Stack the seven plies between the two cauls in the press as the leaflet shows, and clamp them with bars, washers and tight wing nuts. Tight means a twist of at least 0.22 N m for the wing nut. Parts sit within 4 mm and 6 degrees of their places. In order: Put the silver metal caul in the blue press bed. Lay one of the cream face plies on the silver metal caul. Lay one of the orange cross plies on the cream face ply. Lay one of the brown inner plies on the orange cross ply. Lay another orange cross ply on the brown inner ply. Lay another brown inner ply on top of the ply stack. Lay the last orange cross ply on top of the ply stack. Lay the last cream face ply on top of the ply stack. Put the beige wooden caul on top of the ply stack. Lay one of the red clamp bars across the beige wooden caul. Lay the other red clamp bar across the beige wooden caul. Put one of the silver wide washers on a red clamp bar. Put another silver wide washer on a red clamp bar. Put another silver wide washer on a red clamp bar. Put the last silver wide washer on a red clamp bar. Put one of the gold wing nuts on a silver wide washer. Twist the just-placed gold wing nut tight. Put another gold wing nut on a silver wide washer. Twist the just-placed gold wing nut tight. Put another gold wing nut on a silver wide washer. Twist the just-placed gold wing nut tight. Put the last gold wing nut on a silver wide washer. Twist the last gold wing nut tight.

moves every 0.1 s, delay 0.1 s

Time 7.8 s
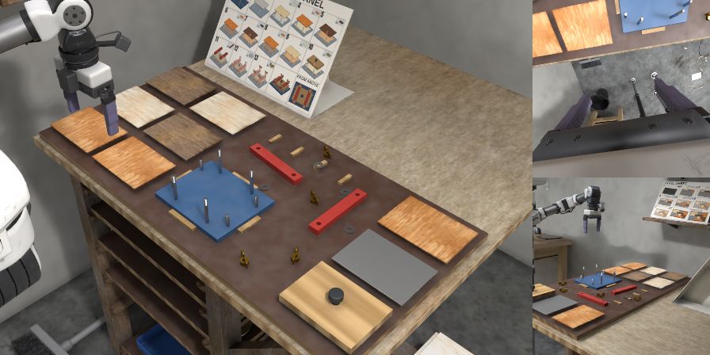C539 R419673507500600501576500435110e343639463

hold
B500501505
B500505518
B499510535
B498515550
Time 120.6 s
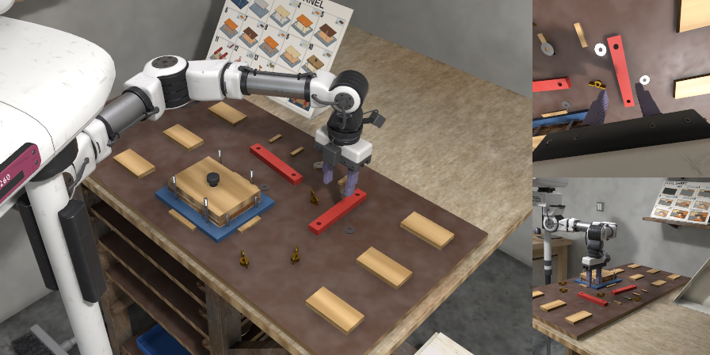C539 R541716507500600500572500431048e454665528

R500504500
hold
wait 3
R499501500
R499502500
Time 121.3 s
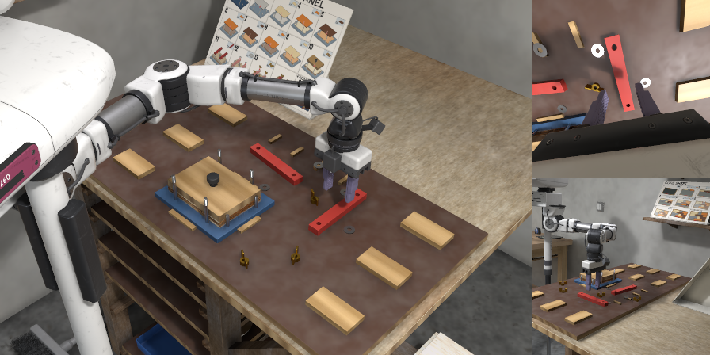C539 R541719507500600500572500431048e454667528

hold
hold
R500501500500500500492
R501505500
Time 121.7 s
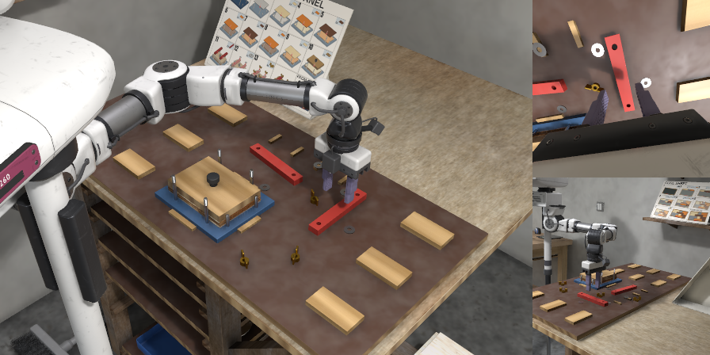C539 R541719507500600500572500431048e453667528

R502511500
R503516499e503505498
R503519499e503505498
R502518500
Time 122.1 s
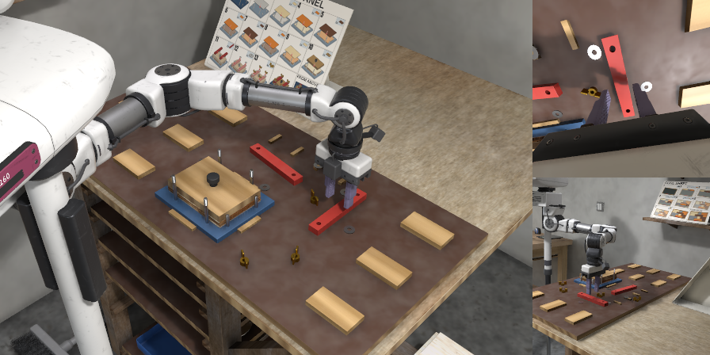C539 R542724507500600500572500430040e454669528

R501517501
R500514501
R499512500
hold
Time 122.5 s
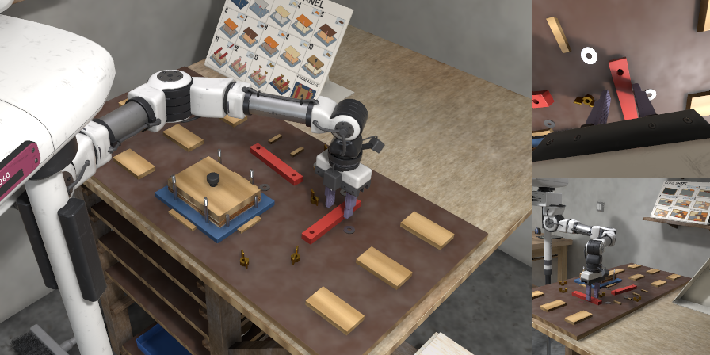C539 R542731507500600500572500431040e454673527

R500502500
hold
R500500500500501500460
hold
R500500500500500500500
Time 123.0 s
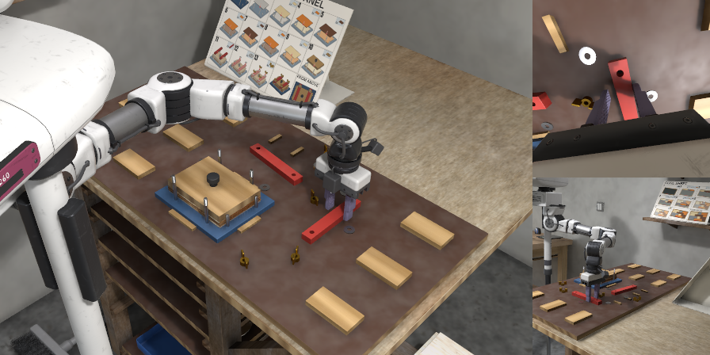C539 R542732507500600500572500430040e454673527

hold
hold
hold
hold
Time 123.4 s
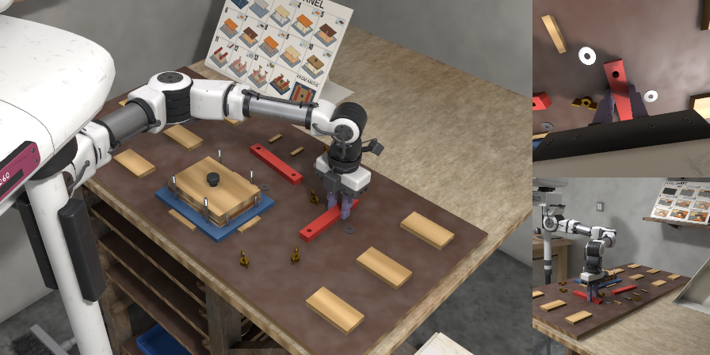C539 R542732507500600500572500430026e454673527

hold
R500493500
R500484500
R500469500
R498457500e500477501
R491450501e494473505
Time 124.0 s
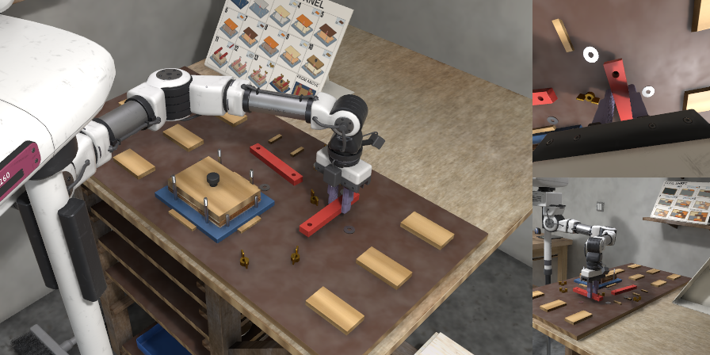C539 R542726507500600500572500430026e454670528

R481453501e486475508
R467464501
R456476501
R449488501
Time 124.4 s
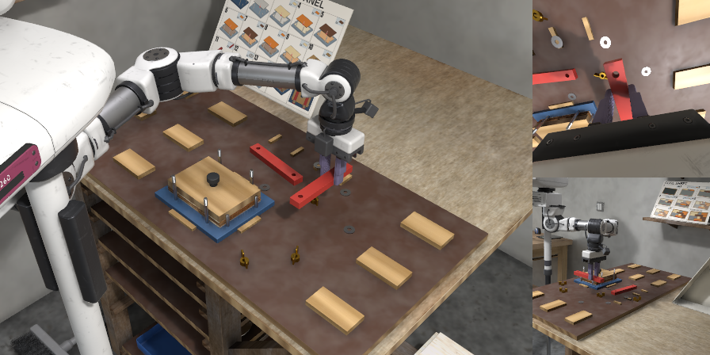C539 R535707507501600501572500430026e448661531

R447496501e454501517
R446499501e452501514
R446500501e451503512
R445500501e449496508
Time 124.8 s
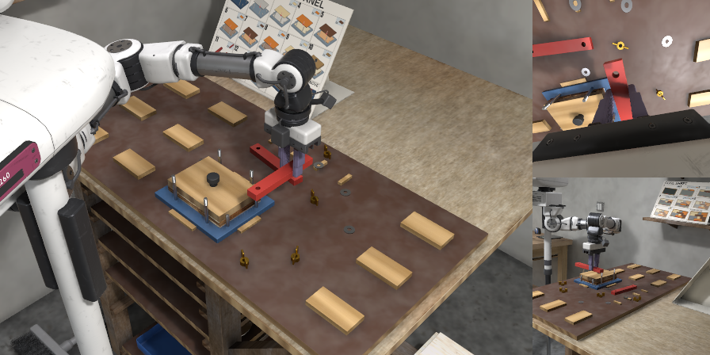C539 R510704508501600501572500430026e423661539

R446500501e446486505
R451502501499501501500e450490502
R459504500e458500500
R474508500
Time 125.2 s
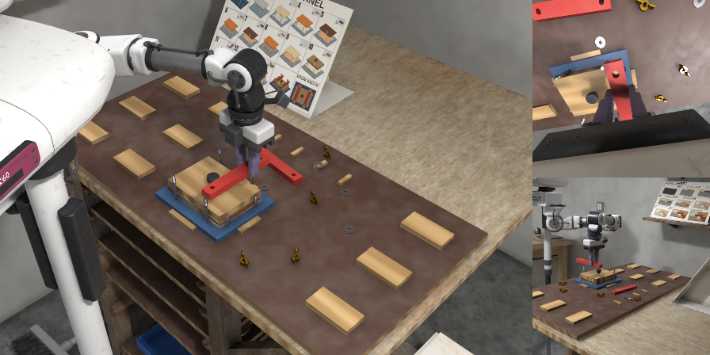C539 R489704508501600501571500430026e403658540

R488512500
R496509500
R499503500
hold
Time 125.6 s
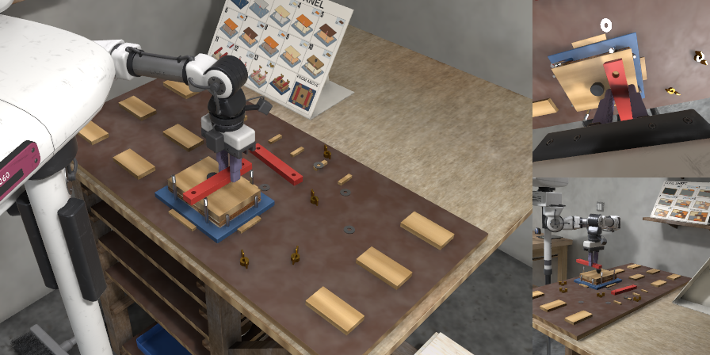C539 R484708509500600500571500430026e400660540

hold
R505502505
R510505510
R512507512
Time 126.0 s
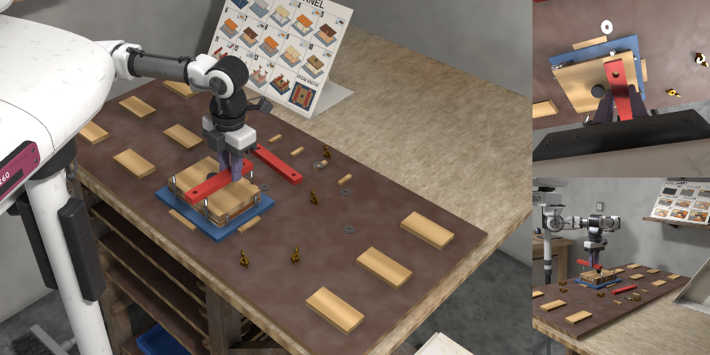C539 R485709510500600500571500430026e400660540

R511507512
R507508508
R503510502
R501513500
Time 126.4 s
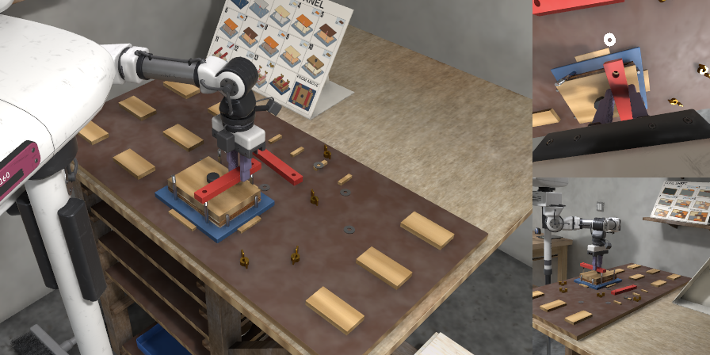C539 R489712514500600500571500429026e403662540

R500516500
R499516500e498505500
R499513500
R500507500
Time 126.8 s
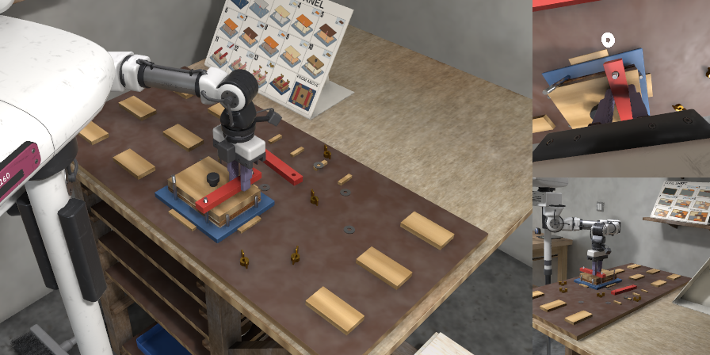C539 R489719514500600500571500430026e402666540

R500502499
hold
hold
R500501500499500500510
hold
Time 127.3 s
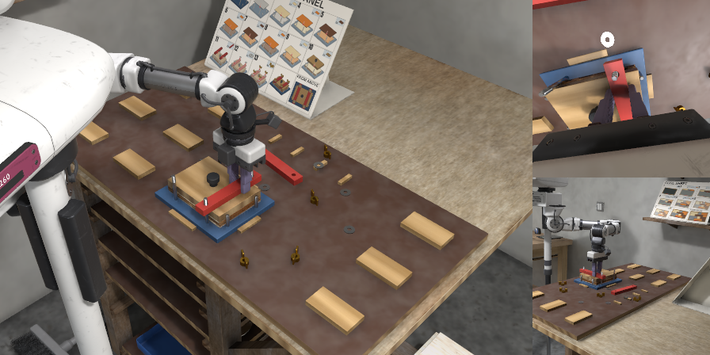C539 R489720514500600500571500430026e403666540

hold
hold
hold
hold
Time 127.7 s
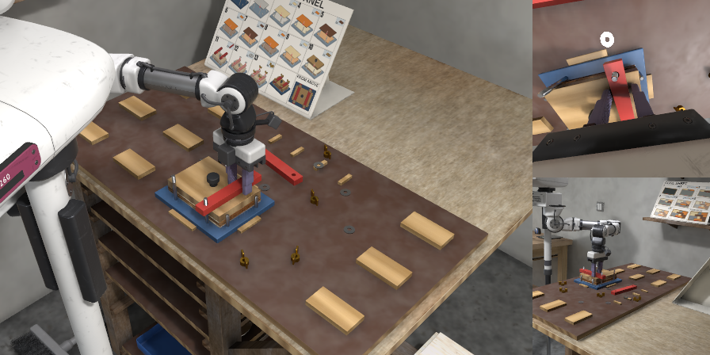C539 R489720514500600500571500430036e402666540

R500499500
R500494501500499500500
R501488503500497500512
R505486509501490500500
R510488516501481500500
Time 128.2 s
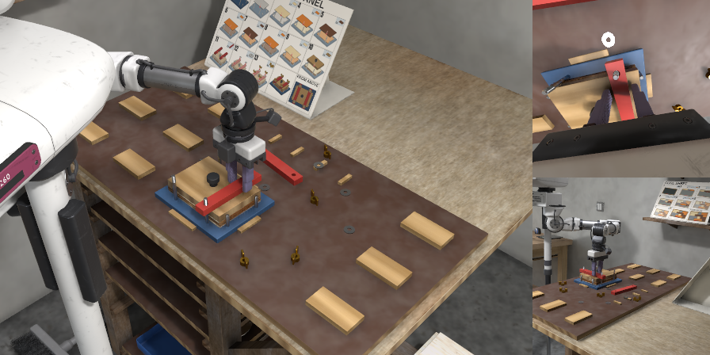C539 R489718514500600499572500431036e402665540

R514492524500471500500e508493501
R518497531500463500500e511493500
R521501537500456500500e514496501
R523503541500451500500e517500500
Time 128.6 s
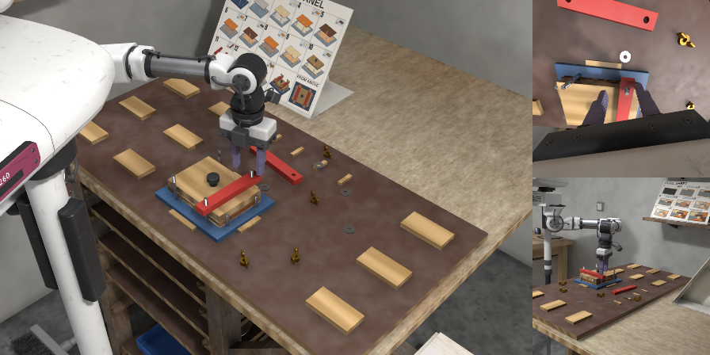C539 R495714526500600500596500471048e407662541

R524504543501450500500e520500500
R523506541501452500500e522500499
R520505536501459500500
R516505528501467500500
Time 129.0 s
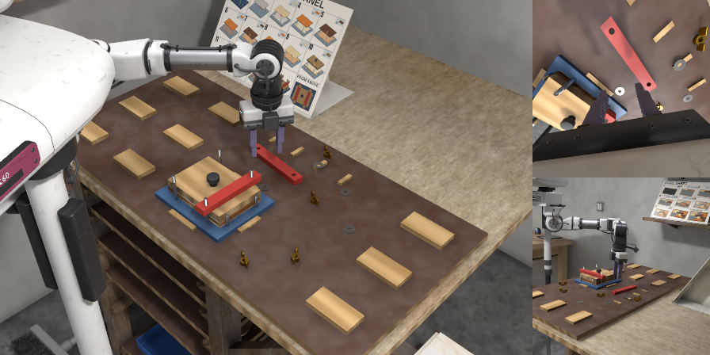C539 R505716543500600499591500540048e416662540

R510508517501480500500
R504511508501491500500
R501507502501497500500
hold
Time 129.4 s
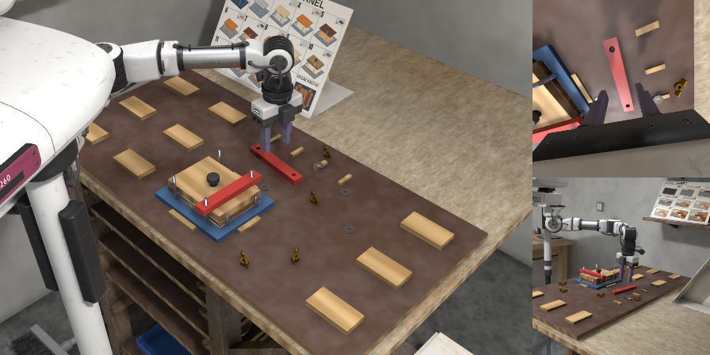C539 R508719549500600500578500563048e419664540

R500500500
hold
hold
hold
R500505499500500500493
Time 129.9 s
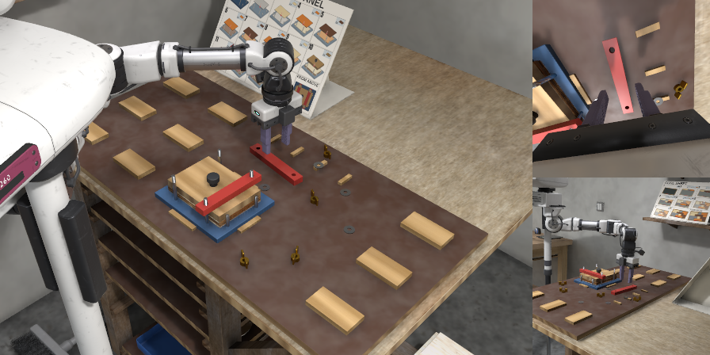C539 R508719549500600500578500563048e419664540

R500511499
R500517499
R500519500e499507499
R500518500e500505500
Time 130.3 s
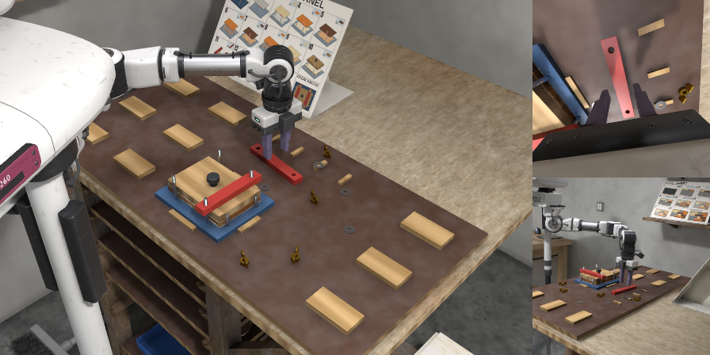C539 R508725549500600500578500563041e419667540

R500516500
R500515499
R500511500
R500507500
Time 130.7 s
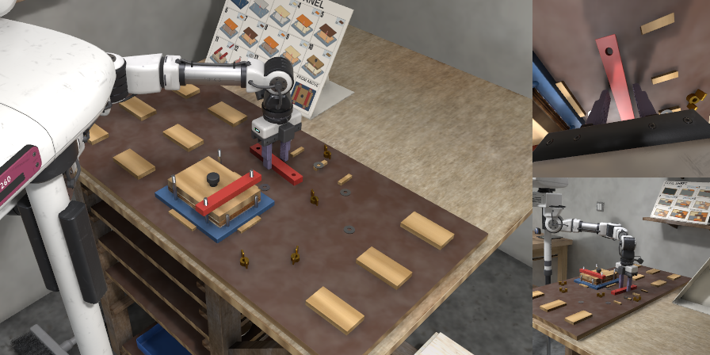C539 R509731549500600500578500563041e419669540

hold
hold
R500500500500499500460
hold
hold
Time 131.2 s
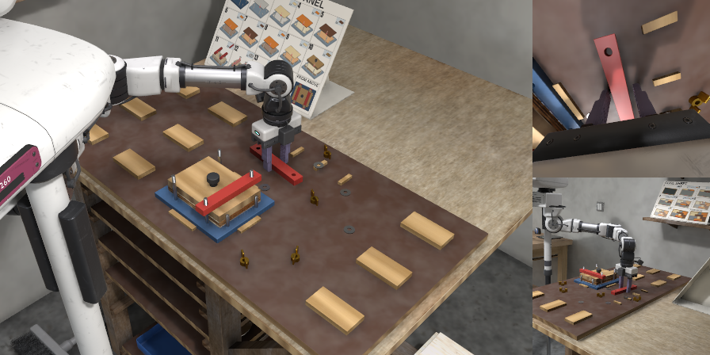C539 R509732549500600500577500563041e419670540

hold
hold
hold
hold
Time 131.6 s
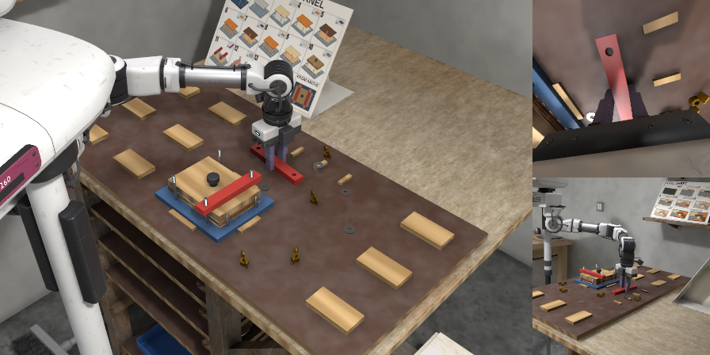C539 R509732549500600501577500564026e419670540

hold
R500494500
R500484500
R499468500500501499500
R497454499500503500500
R490451495500510500500e492475501
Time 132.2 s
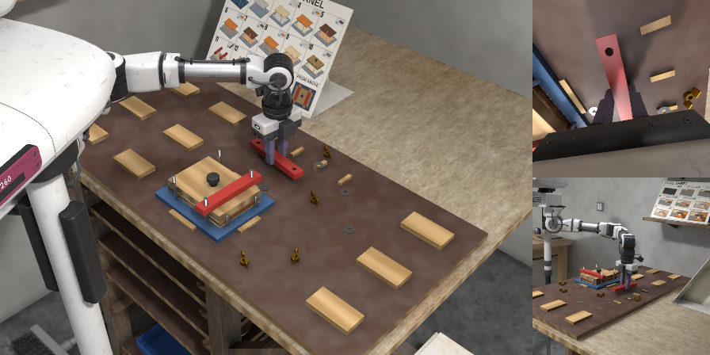C539 R508723549500600501578499563026e418665540

R481455490499519500500e483476501
R468467484499530500500e470484501
R459479479499539500500e460493500
R453489477500545500500e453498498
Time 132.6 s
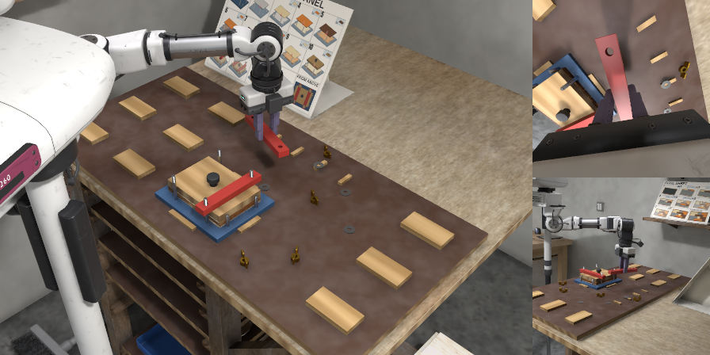C539 R498707544500600500594500534026e406658540

R450496475499548500500e452504496
R450499474499549500500e453510494
R451500475499548500500e455510492
R457502478499542500500e460508490
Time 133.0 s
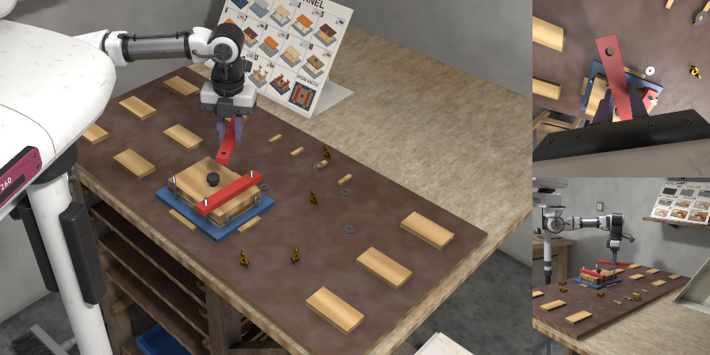C539 R478705534501600500594499466026e386661538

R465504482499534501500e467510491
R478509488500521501500e481512494
R490511495500510500500e490508497
R497509498
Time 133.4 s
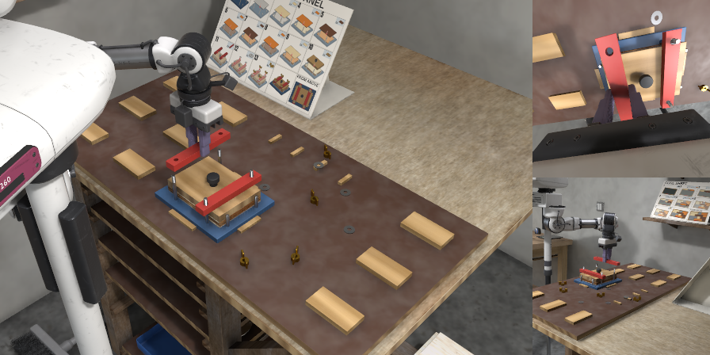C539 R465708527500600500572500431026e376665535

R500503499500501500500
hold
hold
hold
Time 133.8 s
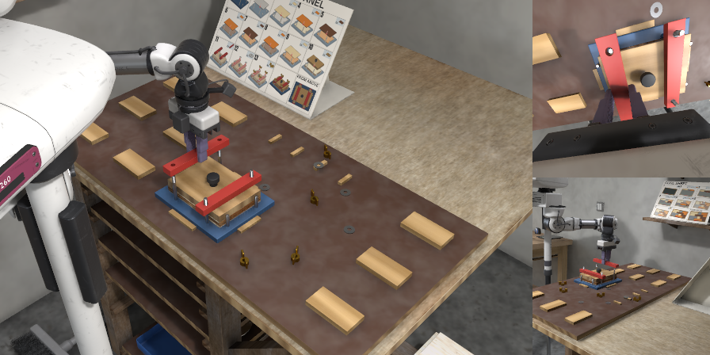C539 R465709527500600500571500430026e376665535

hold
R500498501
R500497501
hold
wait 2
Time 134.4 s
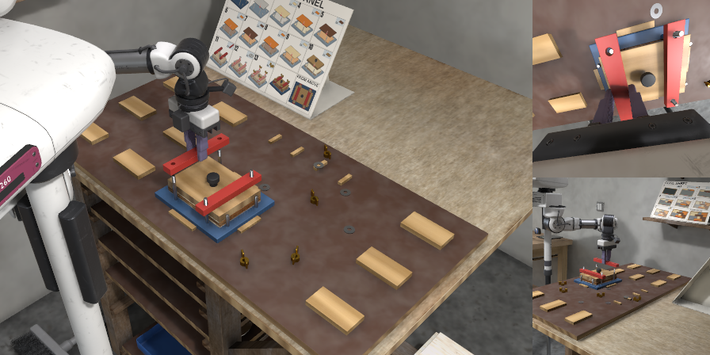C539 R465709527500600500571500430026e376665535

R499504499
R498508498501500500500
R499510499
R500511500
R500514500
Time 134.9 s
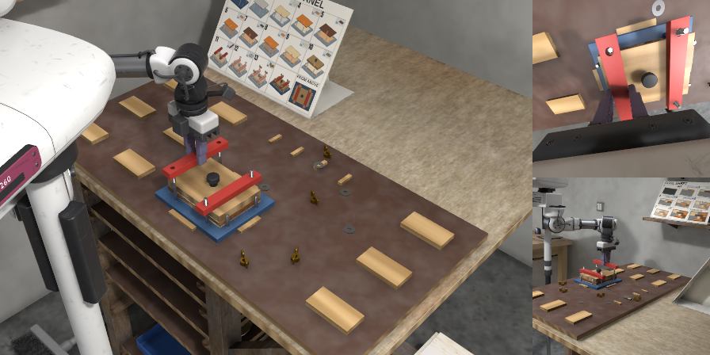C539 R465712527500600501571501430026e376667535

R500516499
R500515499
R500513500
R499509500
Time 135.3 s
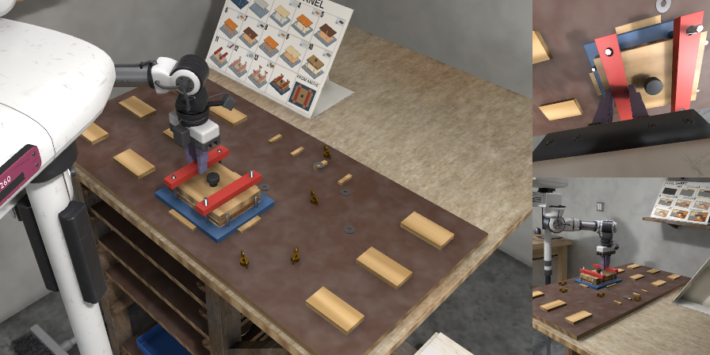C539 R465718527501600502571501430026e375671534

hold
hold
R500500500
R500501500501500499510
hold
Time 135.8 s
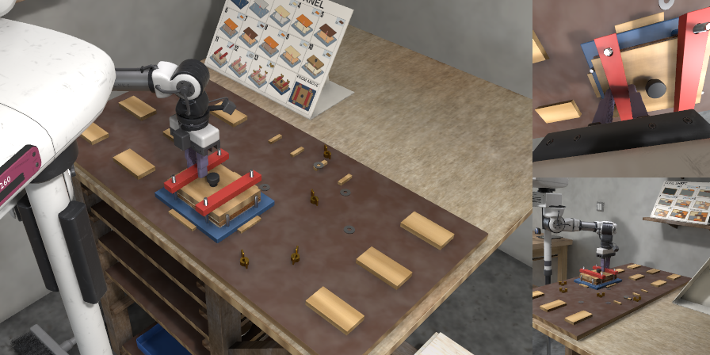C539 R465720527500600501571501430026e375671534

hold
hold
R500500500
hold
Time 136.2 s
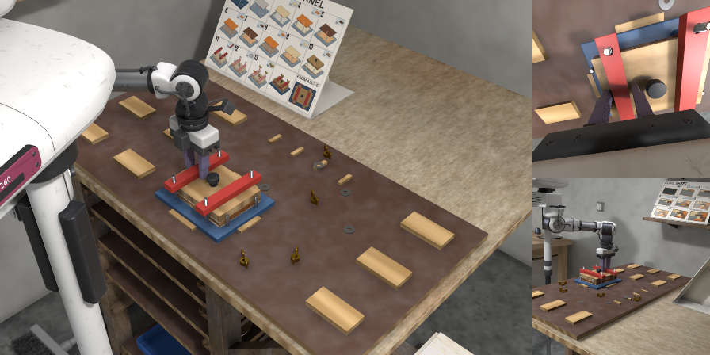C539 R465720527500600501571501430036e375672534

R500498500
R500492500
R502483501500500500506e503488501
R511472504e513481506
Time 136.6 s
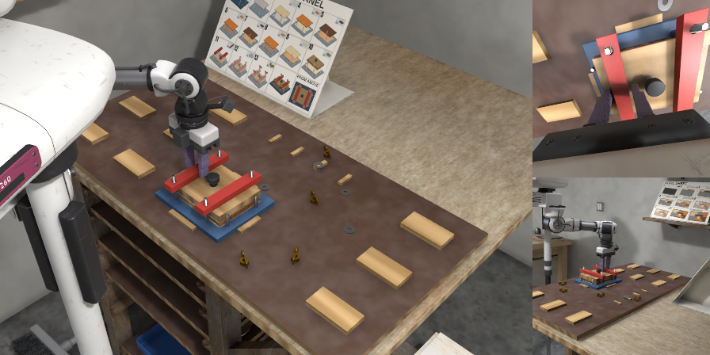C539 R465718527501600501571501430036e375671534

R523466508
R538473511
R549483515
R554495516e554491510
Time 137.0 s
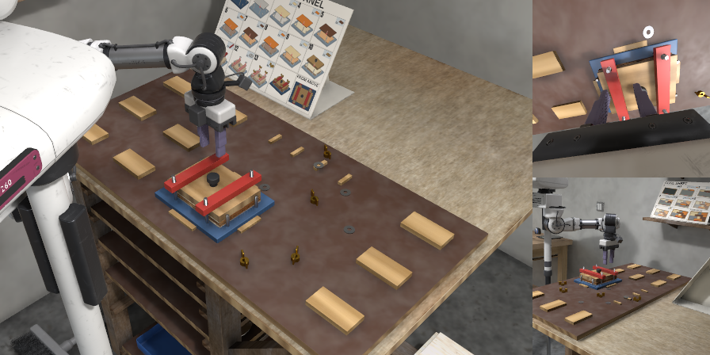C539 R476706530501600501571500430042e385664538

R555499517500500500500e554493506
R556502517500500500500e554495503
R556502517e554498500
R556500518e555495496
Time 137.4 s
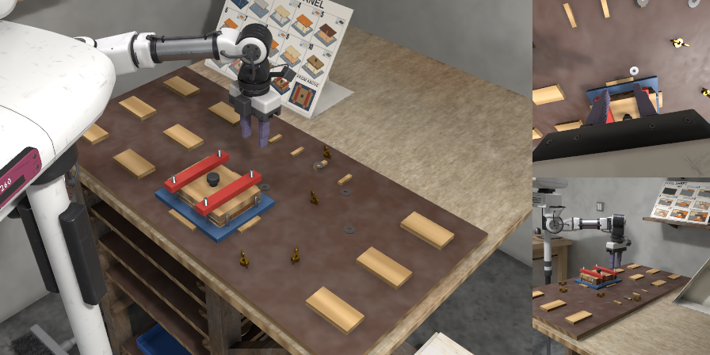C539 R502705538500600500571500430042e413660540

R555503517e554499493
R554506517500500500500e554501489
R551510516e551500486
R540518512
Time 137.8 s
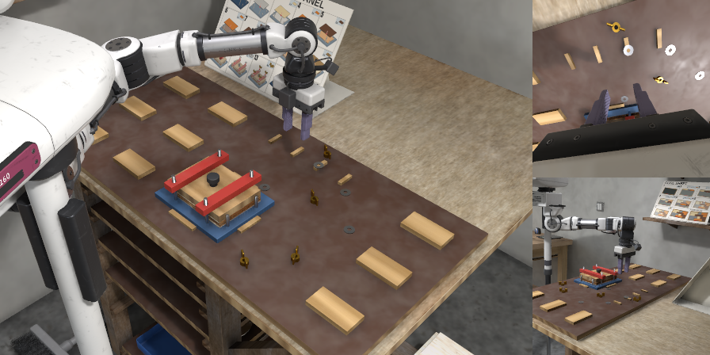C539 R522706544499600499571500430042e431659538

R529522509
R517528506
R509531504
R504528502
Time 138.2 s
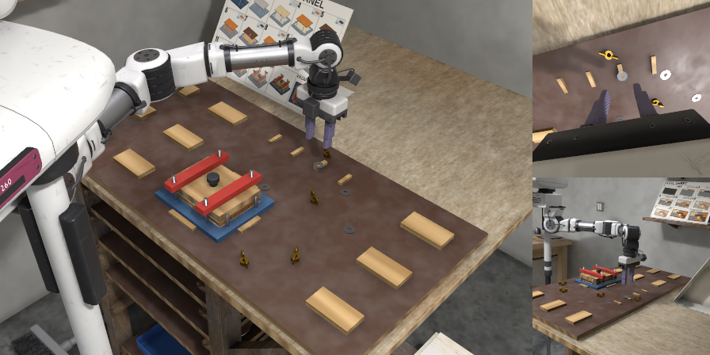C539 R533717547500600499571500430042e445665533

R501522501
R500512500
hold
hold
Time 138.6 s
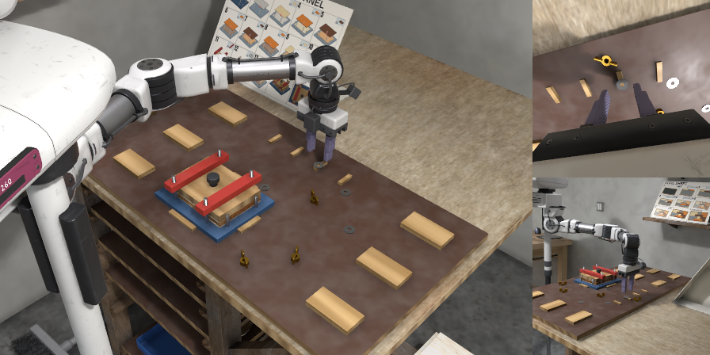C539 R534723548500600500571500430042e445668533

R500505499500500500493
R500510499e499501500
R500514499
R500514499
R500514499
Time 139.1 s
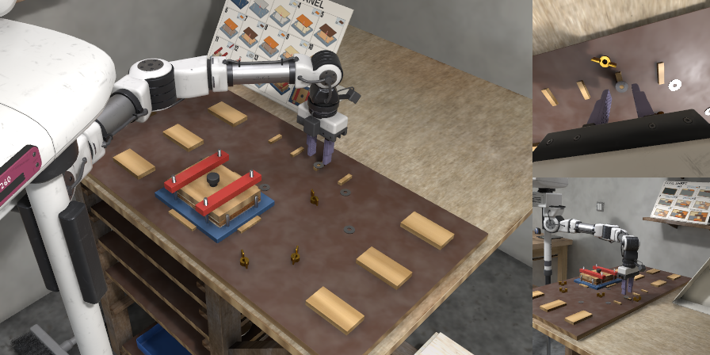C539 R534727547500600500571500430035e445670533

R500511500
R500507500
hold
hold
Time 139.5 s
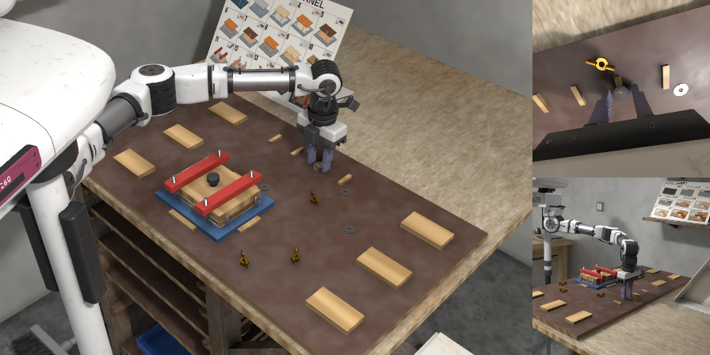C539 R534731547500600500571500430035e445672533

R500499500500500500486
hold
hold
hold
hold
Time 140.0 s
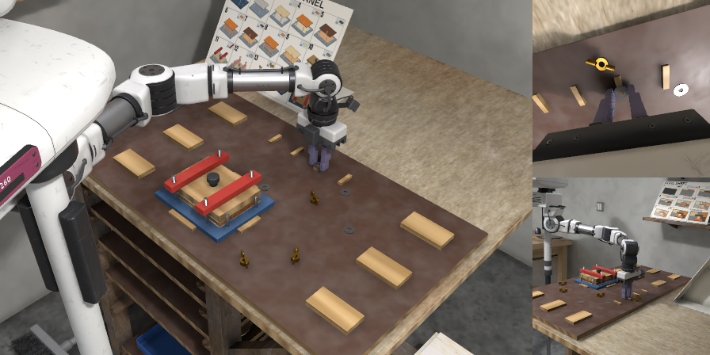C539 R534731547500600500571500430024e445672533

hold
R500493500
R500483500
R500468500
R499456500e500477502
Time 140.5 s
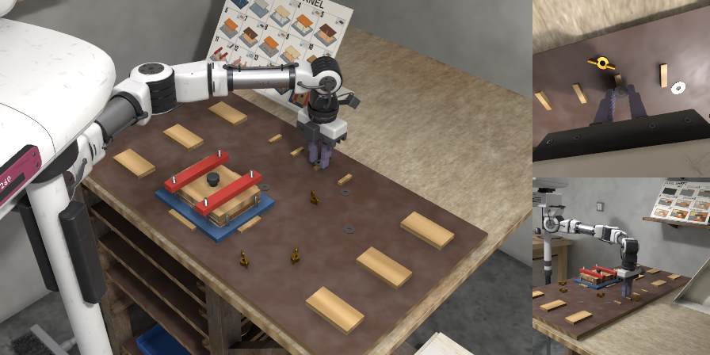C539 R534726547500600500571500430024e445669533

R494449500e495471502
R486450498
R471460496
R459470494
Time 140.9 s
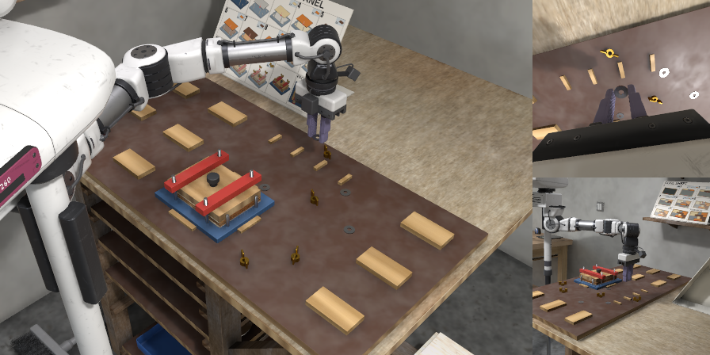C539 R531708547500600500571500430024e442660534

R450484493e450495514
R447494492e447499512
R446500492e446501508
R445501492e447505505
